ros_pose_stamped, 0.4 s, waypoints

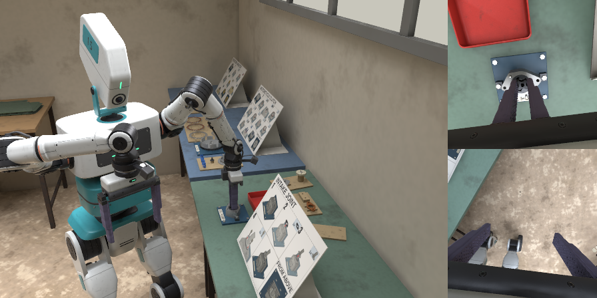R 497 -155 1108, 0 0 -100, 0 -100 0, 128. L 274 375 854, 1 0 -100, 90 -44 1, 19. Base. Camera 1370 -538 1756, -71 56 -42, 63 78 -2
right_pose: {position: {x: 0.4970, y: -0.1551, z: 1.1080}, orientation: {x: 1.000, y: 0.000, z: 0.000, w: 0.000}}
right_gripper: {position: 0.1280}
left_pose: {position: {x: 0.2739, y: 0.3747, z: 0.8541}, orientation: {x: 0.849, y: 0.528, z: 0.003, w: 0.001}}
left_gripper: {position: 0.0192}
base: {forward: 0.0000, left: 0.0000, turn_left: 0.000}

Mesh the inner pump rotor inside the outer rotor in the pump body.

left_pose: {position: {x: 0.2742, y: 0.3746, z: 0.8502}, orientation: {x: 0.849, y: 0.528, z: 0.003, w: 0.001}}
left_gripper: {position: 0.0342}
base: {forward: 0.0003, left: 0.0000, turn_left: 0.000}
